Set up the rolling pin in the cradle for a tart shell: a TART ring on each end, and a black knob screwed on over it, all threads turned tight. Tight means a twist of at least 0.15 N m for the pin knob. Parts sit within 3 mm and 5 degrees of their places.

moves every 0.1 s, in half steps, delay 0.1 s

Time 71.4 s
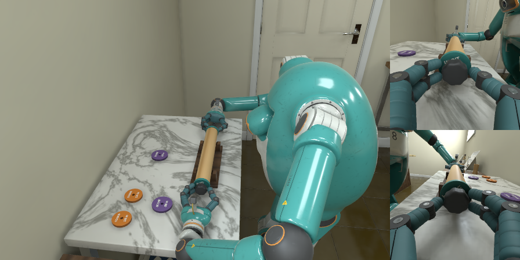C531 R515668537485500401404475514037t500473645i512528646m488527646e597661590 L499668435514500599598489486040t500530645i512472647m488472647e539622346

R500500500508500559500t500504500i500496500m500496500 L500500500492500439500t500490500i500505500
R500500500503500526500i500496500m500501500 L500500500497500476500t500495500i500505500m500505500
R502500500501500504500t500499500i500500501m500499500 Lt500501500i500505500m500505500
R500500500499500490500t500507498i500495499m500493499 L498500502501500508500t500498499i500501500m500501500
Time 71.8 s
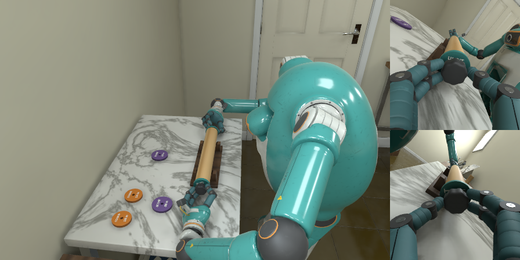C531 R515668537485500401425434511032t500476645i512524646m488526647e597665585 L499668435514500599583446488032t500525646i512476647m488476647e537619346

R500500500495500462500t500513496i500490497m500487497 L498500502505500538500t500489497i500506498m500506498
R500500500491500433500t500512496i500491497m500489497 L500500500509498567500t500480493i500511496m500511496
R500500500489500419500t500513495i500490497m500489497 L500500500511498581500t500475490i500516494m500516494
R500500500487500421500t500516494i500489496m500488496 L500498500513498579500t500478491i500519493m500514495
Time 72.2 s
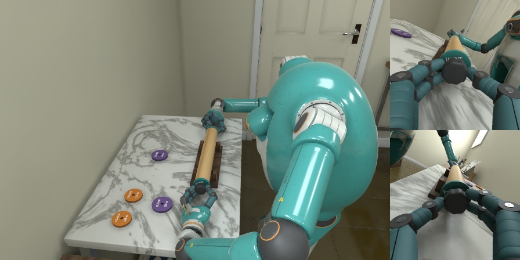C531 R515668537485500401411456513029t500477645i512523646m488525646e597663588 L499668435514500599594469487029t500523645i512476647m488479646e538621346

R500498500491500451500t500518493i500486495 L500498498509500551500t500480492i500521493
Rt500520492i500484494m500489496 L500500498503500520500
R500498502499500496500i500484495 L500498500
hold
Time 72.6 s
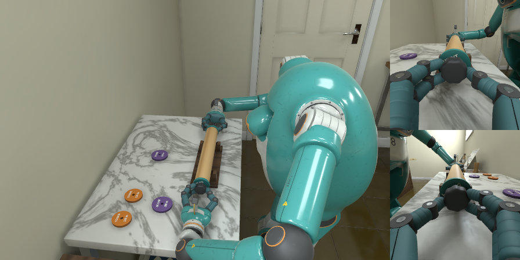C531 R515668536485500401401492515028t500477645i512524646m488522646e597660591 L499668435514500599599506486028t500522645i512475647m488480646e540623345

hold
R500500500500500500500t500515494i500487496m500491497 L500500498500500498500t500484494i500517495m500510497
R500500500501500504500t500506498i500495499m500496499 L500500498499500496500t500494498i500506498m500504499
R500500502501500506500t500499500i500501500m500501500 L500498498499500494500t500501500i500499500m500499500
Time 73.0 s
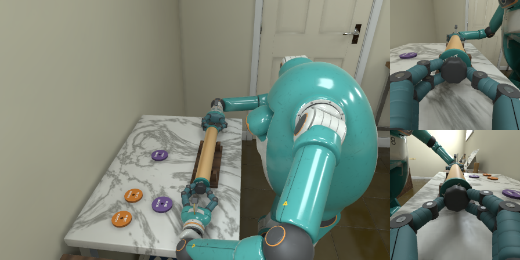C531 R515668536485500401402490515029t500477645i512524646m488522646e597660591 L499668435514500599599504486028t500523645i512475647m488480646e540623345

R500498502501500506500t500498500i500502500m500502500 L500498498499500494500t500502500i500498500m500498500
R503498506501500504500t500497500i500503500m500503500 L499498494499500496500t500503500i500497500m500497500
R504498512t500501500i500501500m500500499 L498498488t500499500i500499500m500500499
R504496528t500496500i500504500m500504500 L497494474t500503500i500496500m500496500
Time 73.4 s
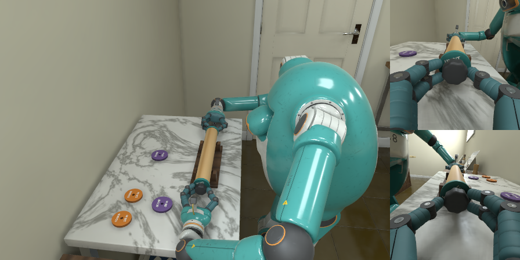C531 R515668537485500401402486515035t500474645i512527646m488526646e597660591 L499668435514500599599500486035t500526645i512473647m488476646e540622345

R505486540502500502500t500487500i500512500m500513500 L495486460498500502500t500513500i500488500m500485500
R508464545513498504500t500482500i500515500m500517501e505460536 L496466452489502510500t500520500i500485500m500479500
R508440547523498509500i500512500 L496442452480502517500t500515500m500485500
R508418541534498514500t500493500 L495420460471502524500t500507500m500493500
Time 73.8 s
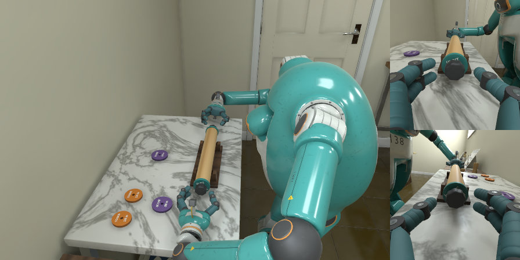C531 R516662546486506401402483513060t500461645i512538647m488538646e598656595 L498662426514506599599504486063t500541646i512461647m488461647e542616343

R506414529538496515500 L498416470467504527500t500501500
R505428520532496514500 L499428478473504524500
R502454512521498509500i500501500m500501500 L498454486484504514500
R501478506 L497478494493502507500
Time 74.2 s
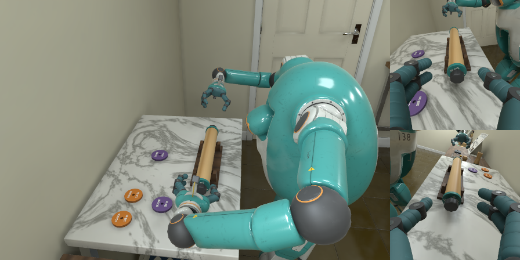C531 R518647552486529405404471505068t500457645i512542646m488542646e599641605 L497647420513529595597517482070t500544645i512457647m488457647e548594339

hold
R500500500 L500500500
L500500500500500500500
hold
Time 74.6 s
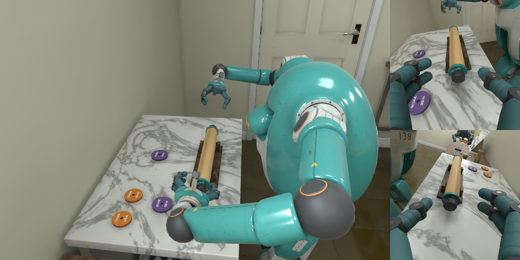C531 R518645552486531406405470504069t500457645i512543646m488543646e599639606 L497645419513531594596519481070t500544645i512457647m488457647e549591339

hold
hold
hold
hold
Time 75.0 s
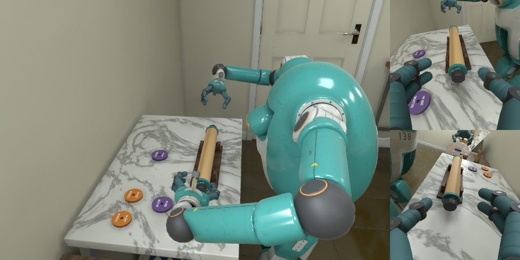C531 R518645552486531406405470504069t500457645i512543646m488543646e599639606 L497646419513531594596519481070t500544645i512457647m488457647e549591339

hold
hold
hold
hold
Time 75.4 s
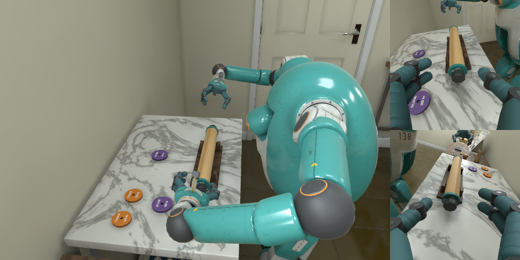C531 R518645552486531406405470504069t500457645i512543646m488543646e599639606 L497646419513531594596519481070t500544645i512457647m488457647e549591339

done
